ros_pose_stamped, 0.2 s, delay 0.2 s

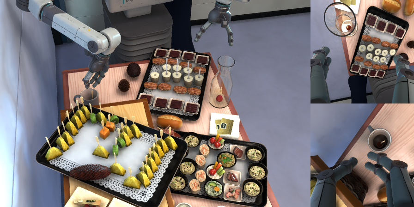R 532 -373 207, -4 -39 -92, -55 77 -31, 17, tips 0 -18 145, 12 19 146, -12 13 145. L 547 172 306, 8 -15 -99, -29 -95 12, 126, tips 0 75 145, 12 -74 147, -12 -74 147. Camera 1721 -518 1354, -64 23 -74, 34 94 1
right_pose: {position: {x: 0.5324, y: -0.3729, z: 0.2067}, orientation: {x: 0.280, y: -0.939, z: 0.187, w: 0.075}}
right_gripper: {position: 0.0170}
right_thumb: {thumb_x: 0.0000, thumb_y: -0.0185, thumb_z: 0.1449}
right_index: {index_x: 0.0115, index_y: 0.0186, index_z: 0.1464}
right_middle: {middle_x: -0.0115, middle_y: 0.0126, middle_z: 0.1453}
left_pose: {position: {x: 0.5473, y: 0.1720, z: 0.3058}, orientation: {x: 0.986, y: -0.145, z: 0.049, w: 0.068}}
left_gripper: {position: 0.1261}
left_thumb: {thumb_x: 0.0000, thumb_y: 0.0751, thumb_z: 0.1454}
left_index: {index_x: 0.0115, index_y: -0.0740, index_z: 0.1465}
left_middle: {middle_x: -0.0115, middle_y: -0.0741, middle_z: 0.1465}

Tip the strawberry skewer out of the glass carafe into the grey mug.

right_pose: {position: {x: 0.6074, y: -0.3551, z: 0.2688}, orientation: {x: 0.407, y: -0.891, z: 0.196, w: 0.047}}
right_gripper: {position: 0.0759}
right_thumb: {thumb_x: 0.0000, thumb_y: -0.0501, thumb_z: 0.1453}
right_index: {index_x: 0.0115, index_y: 0.0474, index_z: 0.1464}
right_middle: {middle_x: -0.0115, middle_y: 0.0468, middle_z: 0.1463}
left_pose: {position: {x: 0.5427, y: 0.1976, z: 0.2589}, orientation: {x: 0.956, y: -0.199, z: 0.170, w: 0.132}}
